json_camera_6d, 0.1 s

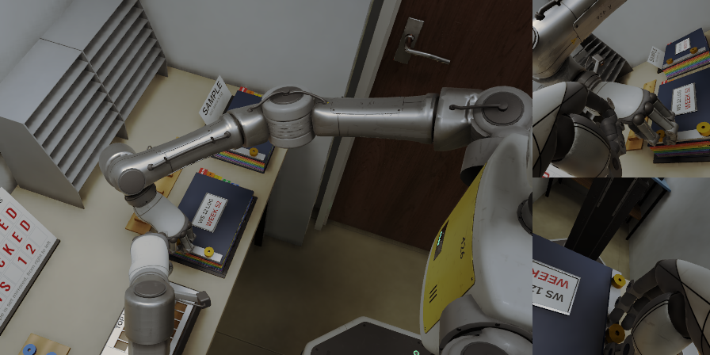R -202 137 1181, -8 56 82, 80 52 -28, 23, tips 15 31 134, 26 70 135, 7 70 135, -11 43 71. L -209 167 1046, -13 33 94, 18 94 -30, 0, tips 25 -68 94, 24 -58 110, 6 -43 69, -11 -41 63. Base. Camera 1128, 8 -57 -82
{"right": {"position": [-0.202, 0.137, 1.181], "rotation": [0.589, -0.640, 0.493, 0.805, 0.522, -0.282], "gripper": 0.023, "thumb": [0.015, 0.031, 0.134], "index": [0.026, 0.070, 0.135], "middle": [0.007, 0.070, 0.135], "ring": [-0.011, 0.043, 0.071]}, "left": {"position": [-0.209, 0.167, 1.046], "rotation": [0.975, -0.132, 0.177, 0.182, 0.935, -0.303], "gripper": 0.000, "thumb": [0.025, -0.068, 0.094], "index": [0.024, -0.058, 0.110], "middle": [0.006, -0.043, 0.069], "ring": [-0.011, -0.041, 0.063]}, "base": [0.000, 0.000, 0.000]}

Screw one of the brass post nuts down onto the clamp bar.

{"right": {"position": [-0.202, 0.138, 1.181], "rotation": [0.589, -0.640, 0.493, 0.805, 0.523, -0.282], "gripper": 0.020, "thumb": [0.016, 0.035, 0.134], "index": [0.026, 0.068, 0.135], "middle": [0.007, 0.067, 0.135], "ring": [-0.011, 0.043, 0.071]}, "left": {"position": [-0.209, 0.167, 1.046], "rotation": [0.975, -0.132, 0.177, 0.182, 0.935, -0.304], "gripper": 0.000, "thumb": [0.024, -0.067, 0.101], "index": [0.023, -0.050, 0.075], "middle": [0.006, -0.043, 0.069], "ring": [-0.011, -0.041, 0.063]}, "base": [0.000, 0.000, 0.000]}
